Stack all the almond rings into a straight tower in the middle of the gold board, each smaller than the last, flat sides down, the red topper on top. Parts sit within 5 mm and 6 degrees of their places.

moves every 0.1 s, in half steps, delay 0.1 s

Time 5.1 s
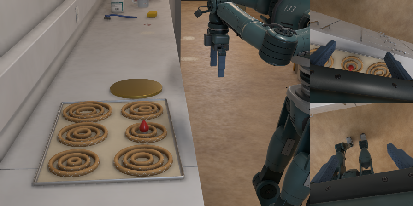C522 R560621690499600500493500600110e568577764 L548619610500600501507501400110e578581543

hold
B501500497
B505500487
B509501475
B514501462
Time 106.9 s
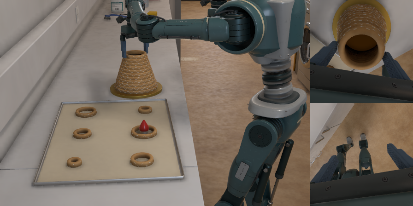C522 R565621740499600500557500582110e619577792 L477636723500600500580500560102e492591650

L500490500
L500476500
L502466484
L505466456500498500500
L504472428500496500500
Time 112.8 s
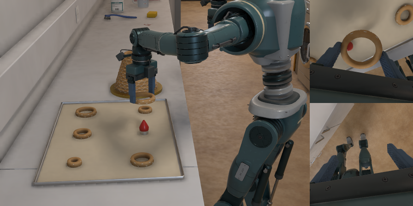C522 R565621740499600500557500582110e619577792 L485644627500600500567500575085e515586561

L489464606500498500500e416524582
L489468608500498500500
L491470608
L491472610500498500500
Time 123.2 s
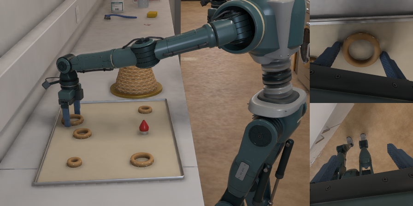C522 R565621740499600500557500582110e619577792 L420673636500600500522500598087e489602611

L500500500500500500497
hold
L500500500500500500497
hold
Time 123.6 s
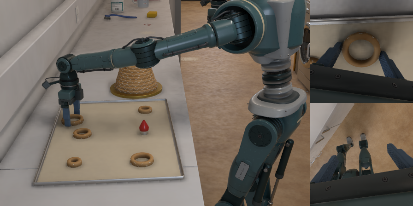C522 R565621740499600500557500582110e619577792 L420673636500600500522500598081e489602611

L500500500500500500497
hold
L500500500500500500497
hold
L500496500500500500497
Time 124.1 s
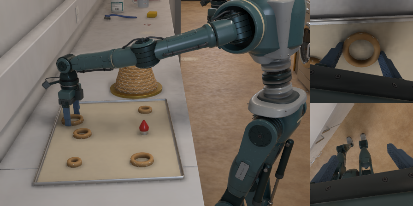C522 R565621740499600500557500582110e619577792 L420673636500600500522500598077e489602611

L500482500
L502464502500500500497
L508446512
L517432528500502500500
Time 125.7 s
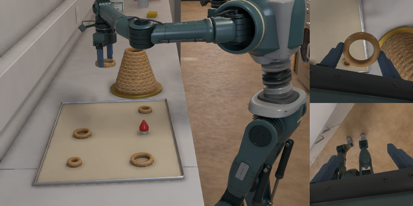C522 R565621740499600500557500582110e619577792 L452630685499600500532500595075e486587619

L556466585500506498500e500484564
L556470587500506498500
L556474589500504500500
L556478589500504500500
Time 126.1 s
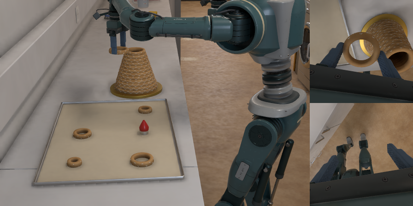C522 R565621740499600500557500582110e619577792 L464624704500600500536500593075e487583634

L558488589500506500500
L556502585502506500500
L540520565502504500500
L523532539500502500500
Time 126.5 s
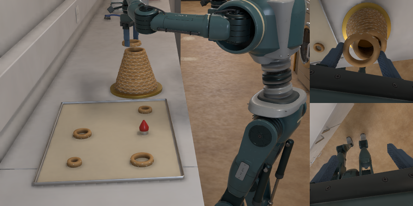C522 R566621740499600500557500582110e619577792 L475624721500600500539500592075e491583649

L510524516
hold
L500500500
hold
hold
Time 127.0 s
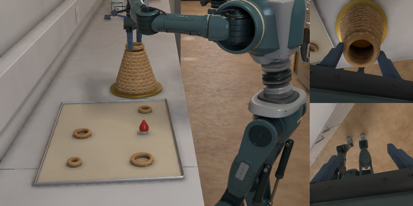C522 R565621740499600500557500582110e619577792 L476627723500600500540500592075e492584651

L500504500
L502508500
L500510500
L500510500
hold
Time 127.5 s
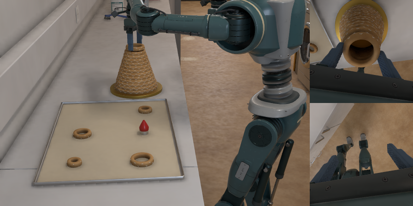C522 R565621740499600500557500582110e619577792 L477628724500600500540500592075e492585651

hold
hold
L500500500500500500509
hold
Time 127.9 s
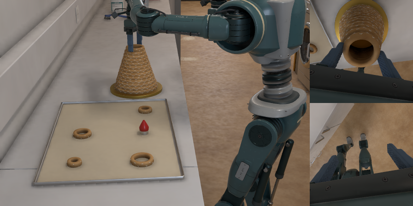C522 R565621740499600500557500582110e619577792 L477629724500600500540500592076e492585651

hold
hold
L500492500
L500476500
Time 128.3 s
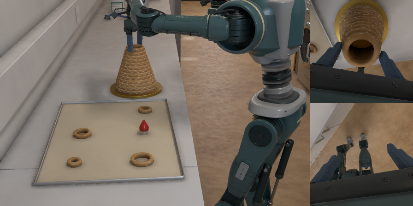C522 R565621740499600500557500582110e619577792 L477629723500600500540500592084e492585651

L500464486
L503460460
L504468430500498500500
L504484408500496500500e476484405
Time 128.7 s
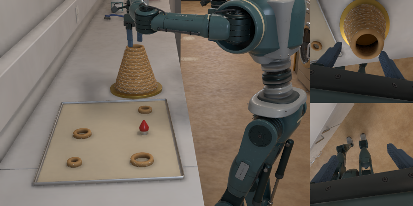C522 R565621740499600500557500582110e619577792 L477621716500600500539500592084e489582643

L505500394500496500500e481488387
L507510390500496500500
L507516392
L507518394498496498500
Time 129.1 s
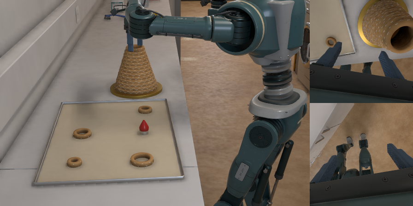C522 R565621740499600500557500582110e619577792 L478622693499600501537500593084e486582619

L507522394498496498500
L507522394500496498500
L507524394500496500500
L507526396
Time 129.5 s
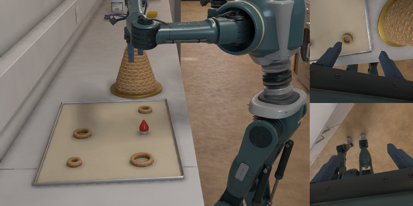C522 R565621740499600500557500582110e619577792 L480627670500600501534499594084e490585597

L505526396498498500500
L505526396498496498500
L507528396
L507528396500496500500
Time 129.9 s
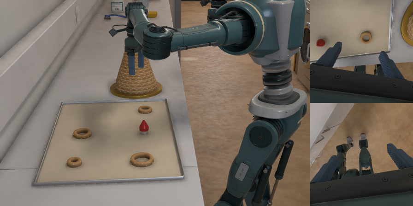C522 R565621740499600500557500582110e619577792 L481633648500600500532500595084e501587576

L507528396500496500500
L507530398
L505532398498496500500e580480434
L505532398
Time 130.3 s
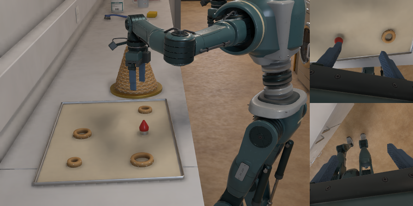C522 R565621740499600500557500582110e619577792 L482639626500600500529500596084e518585560

L507532398500496500500
L507534398
L507534398500496500500
L507536398
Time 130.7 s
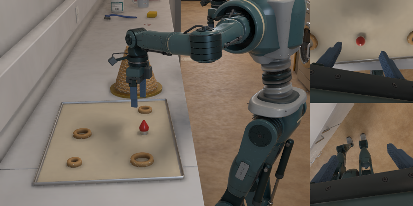C522 R566621740499600500557500582110e619577792 L483646604500600500527500596084e535580550

L505536398500496500500e560486482
L504536402e550492487
L506538402498496500500e546492489
L506540402498496500500e536494493
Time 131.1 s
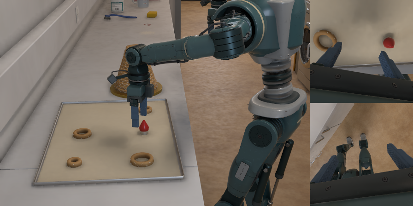C522 R565621740499600500557500582110e619577792 L484654582500600500525500597084e547577547

L506544402500496500500e528496495
L506548406e518502496
L504546422500498500500
L503544442
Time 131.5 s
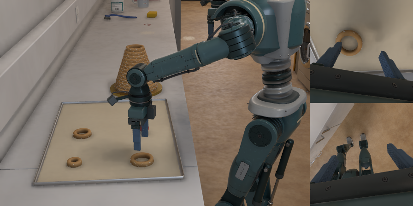C522 R565621740499600500557500582110e619577792 L485664562500600500522500597084e551577546

L501532466498498500500
hold
hold
hold
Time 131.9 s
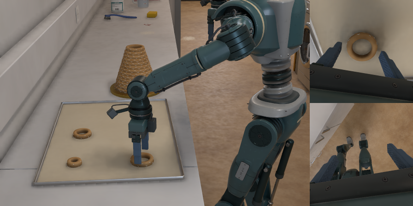C522 R565621740499600500557500582110e619577792 L485668558500600500522500598084e550578546

hold
L500500500
L502504500
L502508502
L500510502
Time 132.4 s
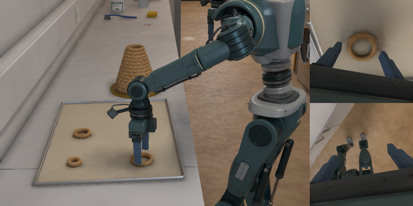C522 R565621740499600500557500582110e619577792 L486669558500600500522500598084e550578546

L498512502
L500512500
L500512500
L500510500
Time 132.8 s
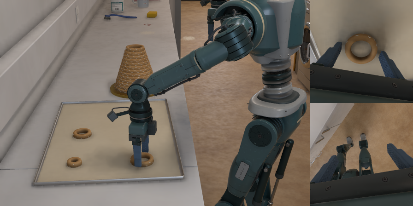C522 R565621740499600500557500582110e619577792 L485672558500600500522500598084e549578546

L500510500
hold
hold
hold
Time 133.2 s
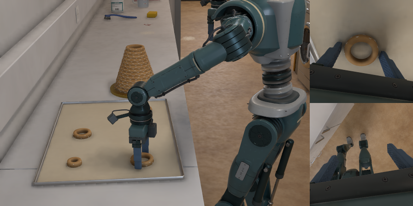C522 R565621740499600500557500582110e619577792 L485673558500600500521500598084e548578546

L500500500502500500482
hold
L500500500500500500500
hold
L500500500500500500496
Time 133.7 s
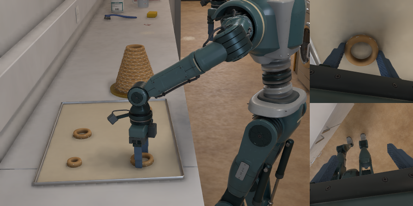C522 R565621740499600500557500582110e619577792 L485673558500600500521500598068e548578546

hold
L500490500
L500474500
L500460514e514496498
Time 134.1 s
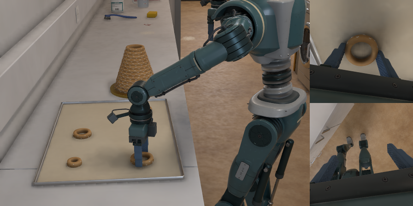C522 R565621740499600500557500582110e619577792 L485671558500600500521500598067e549578546

L499450536e514494498
L496446562e502498500
L496448582500498500500e492498502
L494454592e480502503
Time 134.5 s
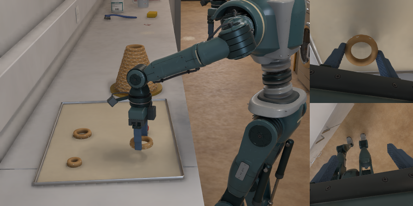C522 R565621740499600500557500582110e619577792 L485660570500600500521500598067e551577546

L493454600
L493458600500498500500
L493460600
L494462598
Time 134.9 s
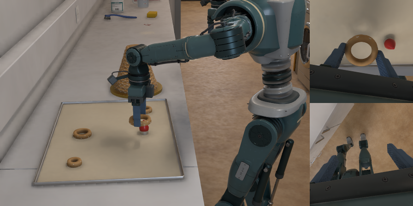C522 R565621740499600500557500582110e619577792 L484650591500600500520500598067e542578548

L493462602
L493464602500498500500
L493466602
L493466602
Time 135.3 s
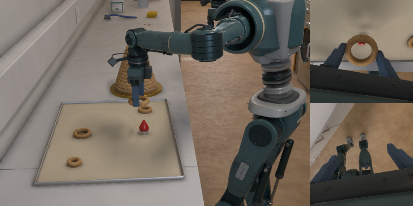C522 R565621740499600500557500582110e619577792 L482642613500600500519500598067e528581554

L493466602
L493468602
L493468602500498500500
L493468604
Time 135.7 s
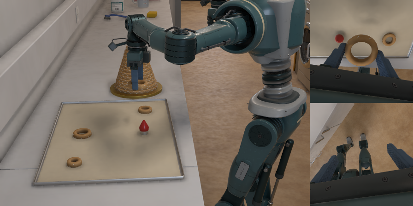C522 R565621740499600500557500582110e619577792 L481635635500600499518501598067e510586566

L493470604502498500500e428504580
L493470604
L493470604
L495474602
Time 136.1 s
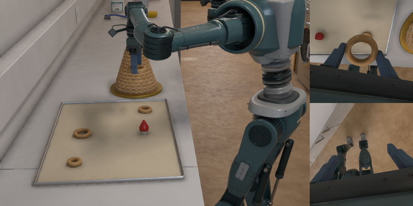C522 R565621740499600500557500582110e619577792 L480629657500600500518500598067e496587585

L493474606500498500500
L493474606
L493476604
L495478604
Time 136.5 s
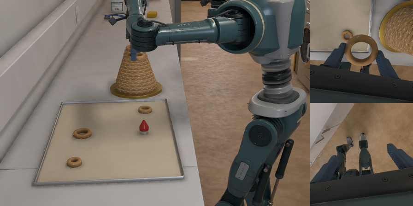C522 R565621740499600500557500582110e619577792 L479623680501600499517501599067e488585608

Re500502500 L495480606e489478602
L495482606e497466602
L493484606502498502500e506466598
L493490606
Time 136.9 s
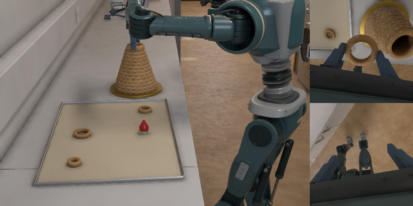C522 R565621740499600500557500582110e619577792 L478619703500600500516500599067e487579630

L493498604
L494512590500498500500
L494524564
L495526534
